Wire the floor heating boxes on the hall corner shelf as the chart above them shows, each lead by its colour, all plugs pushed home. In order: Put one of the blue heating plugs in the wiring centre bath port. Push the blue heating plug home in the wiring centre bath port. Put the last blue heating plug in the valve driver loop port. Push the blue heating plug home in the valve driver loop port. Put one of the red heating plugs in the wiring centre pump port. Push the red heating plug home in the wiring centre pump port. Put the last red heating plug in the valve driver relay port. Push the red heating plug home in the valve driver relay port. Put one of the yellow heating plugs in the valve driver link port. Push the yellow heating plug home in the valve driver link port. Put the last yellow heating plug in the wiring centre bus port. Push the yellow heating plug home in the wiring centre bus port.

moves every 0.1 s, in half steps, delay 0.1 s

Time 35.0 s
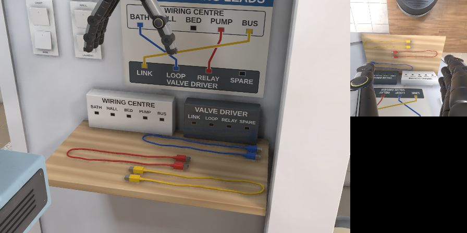C526 R478567481500600499403500525152t500408676i530590678m500590678r470590678e454430390

hold
Ri500503499r500503499
Ri500513494r500513494
Ri500520490r500520490
Ri500528483r500528483
Ri500521485r500521485
Ri500511491r500511491
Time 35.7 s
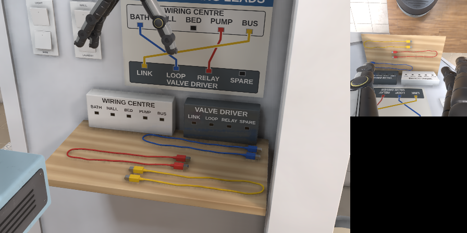C526 R478567481500600499403500525152t500407676i530616665m500590678r470616665e454430390

Ri500505496r500505496
Ri500509492r500509492
Ri500507494r500507494
R505492509503500500500t500504500m500497500
R509478524506498498500t500507500m500493500
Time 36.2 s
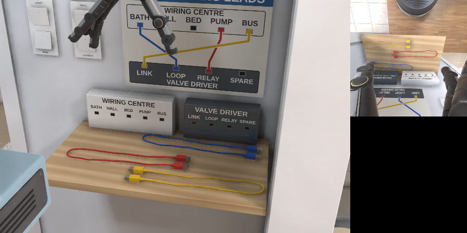C526 R478566481500600500403500525152t500408676i530624658m500590678r470624658e454430390

R516464541512498495500t500510500m500490500
R522452554516496497500t500510499m500490499
R526446559517496496500t500510499m500490499
R526446559517498496500t500508500m500490500
R520454551516498497500t500506500m500490500
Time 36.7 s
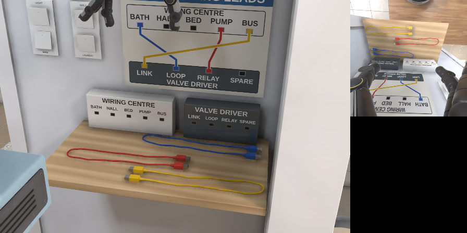C526 R483555494503599512402500522129t500422676i530625657m500574678r470625657e454430389

R515464540513498497500t500506500m500495500
R512478524509498498500t500507500m500496500
Rt500499500m500494500
R500500503502500499500t500508502i500497502m500478501r500497503
Rt500499499i500500499m500499500r500500499
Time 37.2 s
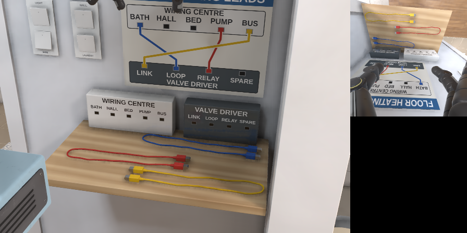C526 R486549502504598519402500521113t500428676i530624657m500564678r470625657e454430388

R500500500t500503499i500501499m500505500r500501499
R502502499t500502499m500510499r500502498
R502508499t500502499m500505499e500508500
R500518500t500501500m500502500e500520500
R499526498e499530498
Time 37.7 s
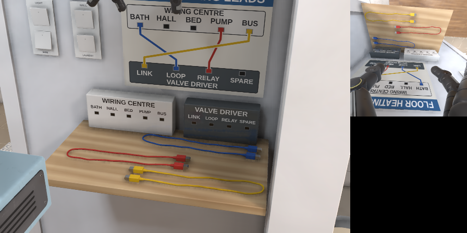C526 R486550502504598520402500521109t500432676i530625657m500565678r470625657e454430388

R500534500e499536498
R500542500e501542502
R500550500e503544503
R500552500e503544503
R500548500e501544502
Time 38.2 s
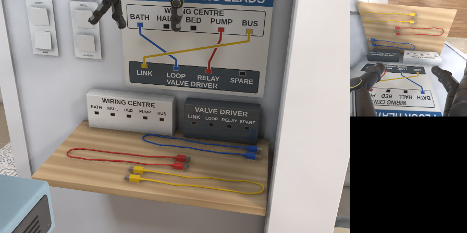C526 R486561502504598519402500521110t500432676i530625657m500566678r470624657e455440388

R500542500e500544500
R500544500e500544500
R500544500e500544500
R500546500e500544500
R500540500e499542498
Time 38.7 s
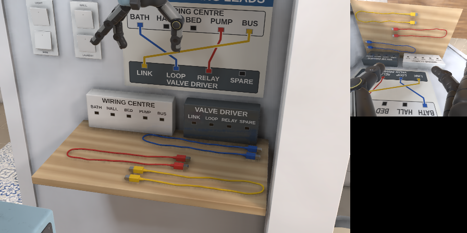C526 R486574502504598519402500521110t500432676i530625657m500566678r470624657e455452389

R499542498e500542500
R500540500e500542500
R500542500e500542500
R500540500e500542500
R500542500e500542500
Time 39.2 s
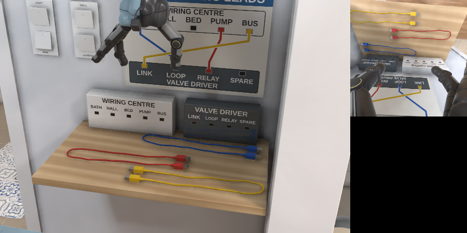C526 R486585502504598519402500521110t500432676i530625657m500566678r470624657e455463389

R500540500e500542500
R500542500e500542500
R500542500e500542500
R500542500e500542500
R500540500e500542500
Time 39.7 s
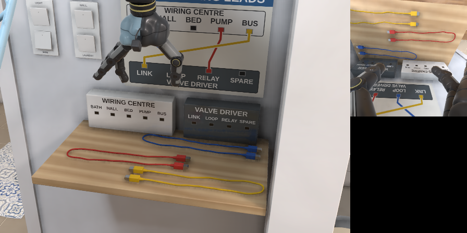C526 R486596502504598519402500521110t500432676i530625657m500566678r470624657e455475389

R500542500e500542500
R500542500e500542500
R500540500e499542498
R499540498e499542498
R499542498e500542500
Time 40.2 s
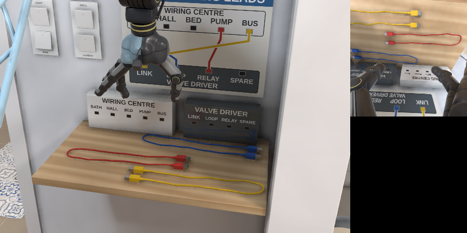C526 R486607502504598520402500521110t500432676i530625657m500566678r470624657e455486389

R500540500e500540500
R500532500e497538497
R500522500e496532495
R502512499e497518497
hold
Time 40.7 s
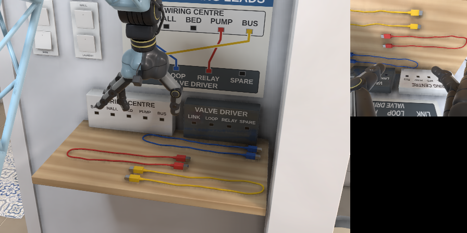C526 R486616502504598520402500521110t500432676i530625657m500566678r470624657e454496388

hold
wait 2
R500500500
R508502501t500503500m500498500
R528506500t500507500m500494500
R554510499503500500500t500510500m500491500e513508510
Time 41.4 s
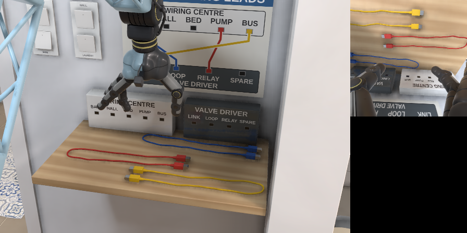C526 R487616502504598520402500521108t500433676i530625657m500565678r470624657e454497388

R580514498504498499500t500510500m500489500e522512513
R597518500504498499500t500508500m500489500e530516517
R614522498504498499500t500506500m500489500e536520522
R619522499504498499500t500505500m500489500e538524526
R619520499506498498500t500506500m500488500e536526530
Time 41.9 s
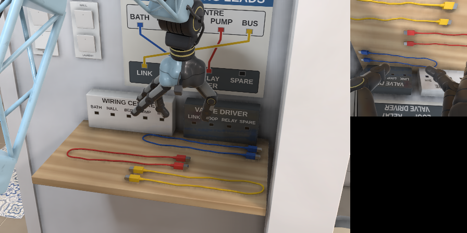C526 R512621502504597523402500519081t500444676i530625657m500549678r470625657e461501392

R618526500506500498500t500508500m500488500e538530533
R612534503506500498500t500510500m500488500e542536535
R596548508t500511500m500488500e543540539
R565566516503498497500t500512500m500488500e541542539
R535576520t500512500m500495500e535540536
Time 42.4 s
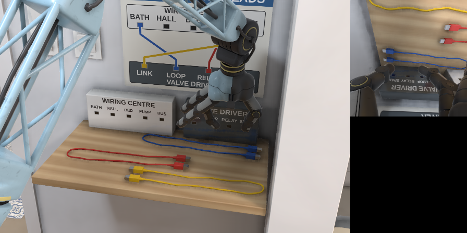C526 R541630503504596526402499518052t500456676i530625657m500531678r470625657e473510402

R517570517t500512500m500495500e527532529
R507550512t500512500e517522520
R502524506t500504499i500499501m500491498r500499501
Rt500501500i500500499m500499500r500501500
Rt500503500i500500499
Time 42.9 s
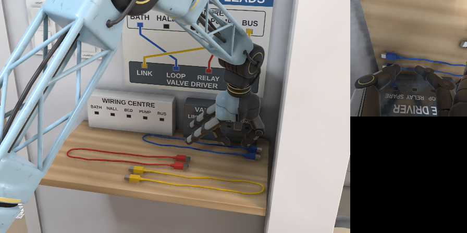C526 R545644506505596527402500517029t500470676i530624657m500522678r470624657e480518409

Rt500505499i500499500m500495499r500499501
R497506503500502500500t500501500i500501500m500501500r500499500
R494516508501504502500t500502500i500501500
R493524511503504500500r500503498
R497526505
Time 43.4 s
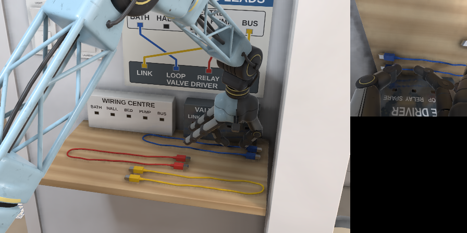C526 R544646507505596527402499519027t500473676i530626656m500523678r470621661e480518410

R498520501500502500500r500504496
R500516500r500501499
R500512500i500502498
R499508498
hold
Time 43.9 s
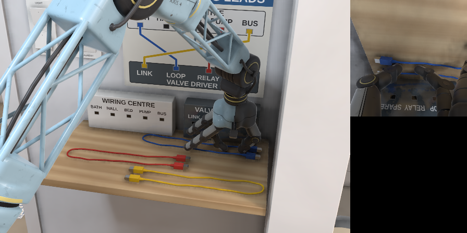C526 R544650508506596528402500520026t500474676i530623659m500523678r470625657e481520411

hold
R494504490
R490502479
R486502468
R485502463
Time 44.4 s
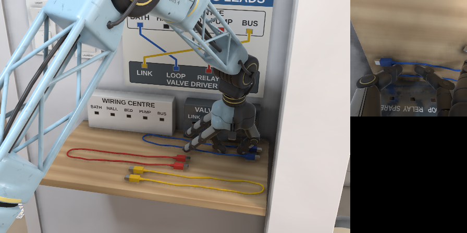C526 R542650505506596528402500520026t500474676i530623659m500523678r470624657e480519410

R482502460e481478484
R482502460t500499501i500502498
R481502461i500503497
R482502460e483482483
R482502463e481482484
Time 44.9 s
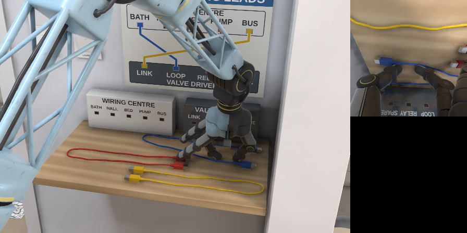C526 R538650495506596528402500520027t500473676i530622659m500523678r470624657e476513404

R482504466
R491504476
hold
hold
Rt500501500
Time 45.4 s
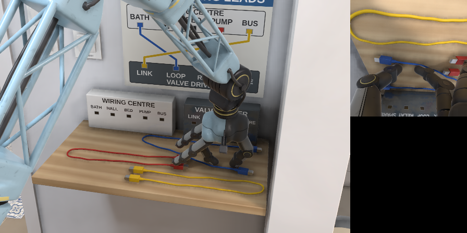C526 R535650489506596528402500520027t500473676i530622659m500524678r470624657e473510401

R499488498
R499462498
R502446499498510501500
R507452499496530501500
R509474498494546502500
R510490497494554502500
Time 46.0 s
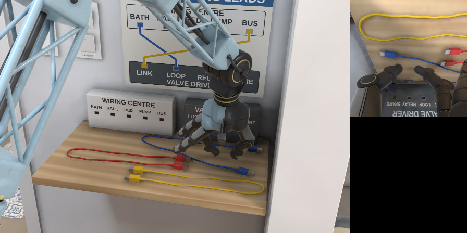C526 R536641488508596526405500530026t500474676i530622659m500524678r470624657e468507400

R513500494494556502500
R515506496494556502500
R513506494495556504500
R513504494494556505500
R513504494495558507500e478520545
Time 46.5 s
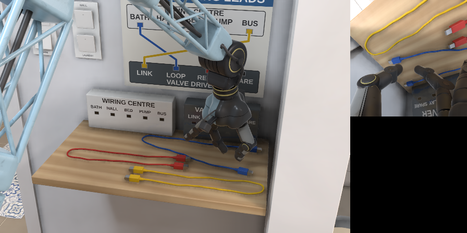C526 R539640487515598515432499573026t500474676i530622659m500524678r470624657e460508408

R513506494497558505500
R515506493497556505500
R515506490497556505500
R515506493498554507500
R513504497500554506500
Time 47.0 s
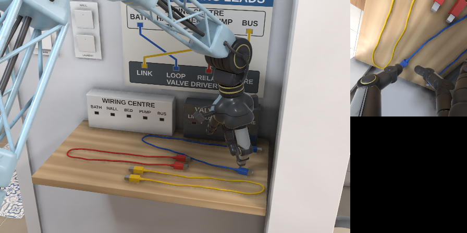C526 R543642485514599504479500598026t500474676i530622659m500524678r470624657e456514419

R513504497500548506500
R510504499500536506500
R508502501500522503500
hold
R498500501500502500500
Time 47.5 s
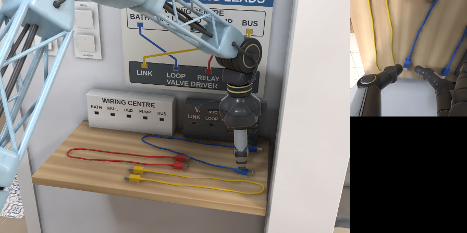C526 R546643484510599498518500598026t500474676i530622659m500524678r470624657e457519424

R500500500
R500500500
R502506499500502500500
R502520499500508500500
R502530499500510500500
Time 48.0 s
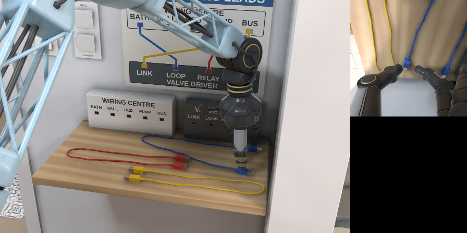C526 R546643484510599498519500598026t500474676i530622659m500524678r470624657e457519425

R502530499500506500500
R502522499
R500518500
R500512500500500500500
Rt500499500
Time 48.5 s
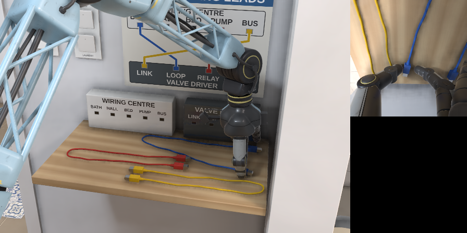C526 R547650484510599497524500597026t500474676i530622659m500524678r470624657e458522427

hold
hold
Rt500503500i500502498m500497500
Rt500504500m500496500
Rm500496500
Rt500504500m500496500
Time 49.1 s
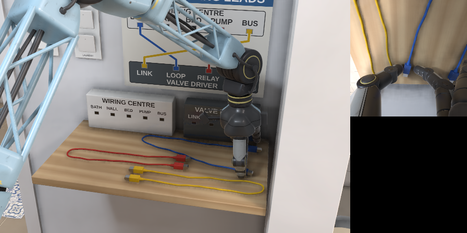C526 R547650484510599497524501597023t500475676i530622660m500522678r470624657e458522428

Rt500504500m500496500
Rt500505500m500496500
Rm500496500
Rt500505500m500496500
Rt500505500m500495500
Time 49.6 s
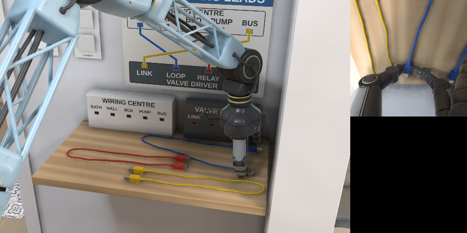C526 R547650484510599497524501597015t500478676i530621660m500516678r470624657e458522428

Rt500503499m500497499r500499501
Rt500505498i500499500m500493497r500493506
Ri500495504
Rt500507498i500494505m500493497r500492506
Ri500496503m500494498r500492506
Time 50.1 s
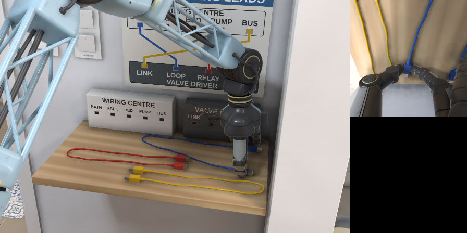C526 R547650484510599497524501597012t500478676i530615665m500514678r470619662e458522428

Ri500498501r500492506
Ri500498501r500492505
Ri500496502r500492505
Ri500494504r500493504
Ri500493504r500493504
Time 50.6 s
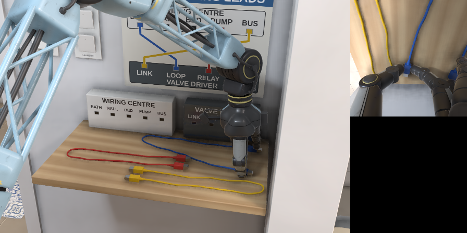C526 R547650484510599497524501597012t500478676i530610669m500514678r470607670e458522428

hold
hold
R500500503t500509497i500496502m500490496r500498501
R500494503t500511497i500495502m500487495r500497501
R500484500t500511496i500494503m500486494r500496502
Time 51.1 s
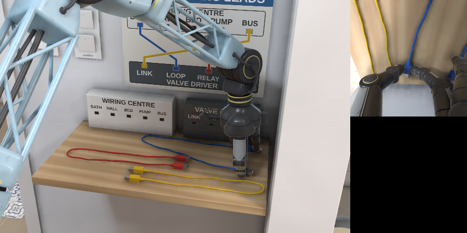C526 R547650484510599497524501597011t500479676i530602673m500514678r470601674e458522428

R500474497i500495503r500496502e491490495
R500460500i500496502
R498448501r500498501
R496438501
R487436503
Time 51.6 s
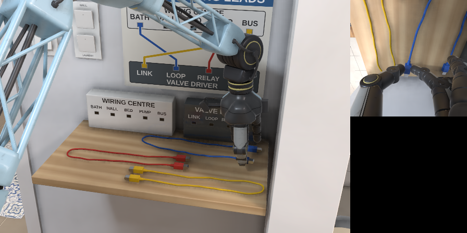C526 R546640484510599498524500597011t500480676i530595676m500514678r470596676e456519425

R473438512
R462442517
R451450526
R446458532
R450468531
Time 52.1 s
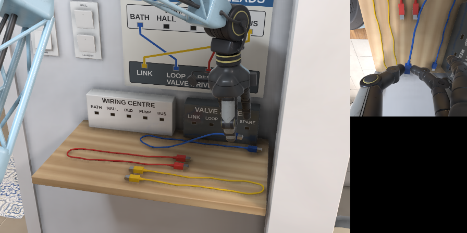C526 R537624488510599498524500597011t500480676i530595676m500514678r470596676e449512420

R462476524
R482488513
R494496505
hold
hold
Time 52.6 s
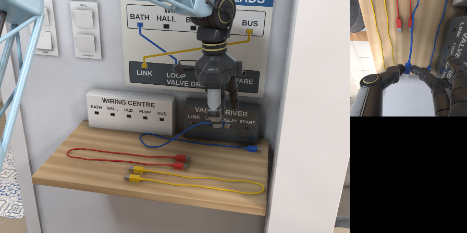C526 R531620493510599497524500597011t500480676i530595676m500514678r470596676e445511419

R475500508500492500500
R447500518500482500500e474490493
R421498527500472500500e464486488
R408500533500468500500e463484484
R397500537500464500500e465484483
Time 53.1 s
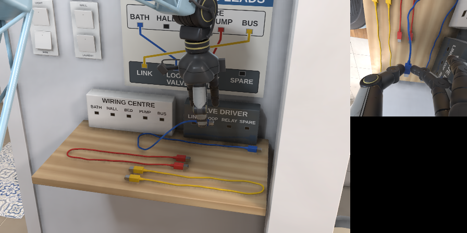C526 R518620497510599499509500600011t500480676i530595676m500514678r470596676e440509417

R392500539500462500500e465484483
R393502538500458503500e467486486
R395502536500454503500
R403506534498452501500
R412510532500450500500
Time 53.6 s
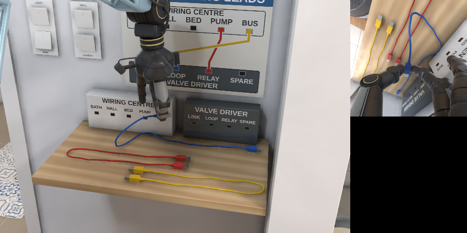C526 R490620507509600503470500595011t500480676i530595676m500514678r470596676e431505413

R424512530500450500500
R428510526500450500500
R430510525500448500500
R431510524500448500500
R433512525499450498500
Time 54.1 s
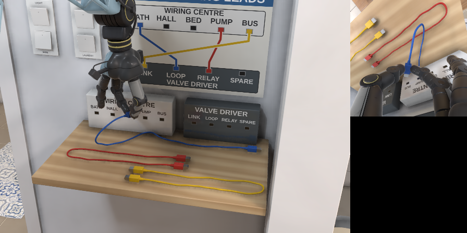C526 R470623515508600506429501571011t500480676i530595676m500514678r470596676e428504412

R432514528499450498500
R434512530500450500500
R435510528500450500500
R432510528500450500500
R434516530500452500500
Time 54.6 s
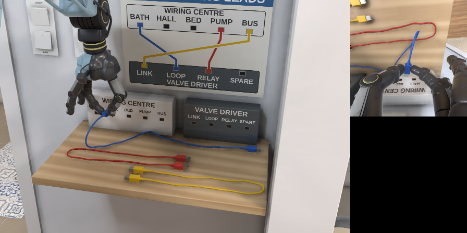C526 R451627522505600508405503531011t500480676i530595676m500514678r470596676e427505414

R444530536500462500500e490520529
R458542543502472499500
R474548543501484502500
R491542533
R501526520
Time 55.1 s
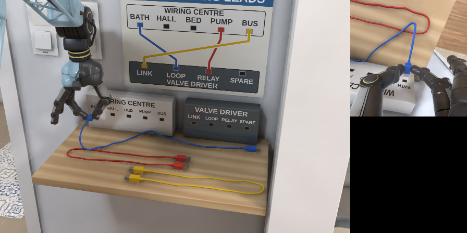C526 R440636532503600509400503504011t500480676i530595676m500514678r470596676e425512423

hold
R500498500502500499500
R500498500
hold
hold
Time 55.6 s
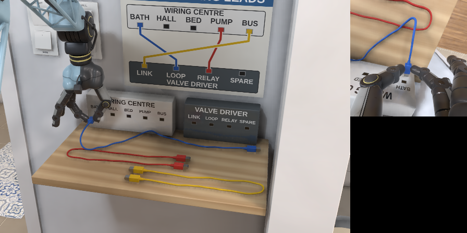C526 R439639534503600509400503504011t500480676i530595676m500514678r470596676e425514426

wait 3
R505494509503498500500
R509492516503496500500
R510494518503496500500
R506498516
R503500513
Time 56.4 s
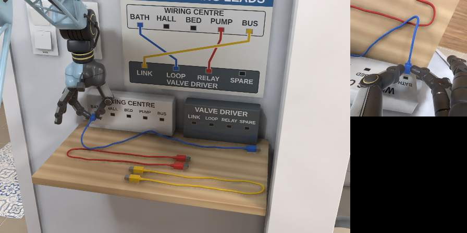C526 R441637537503599511400503502011t500480676i530595676m500514678r470596676e427515427

R502500512
R503500510
R503500510
hold
hold
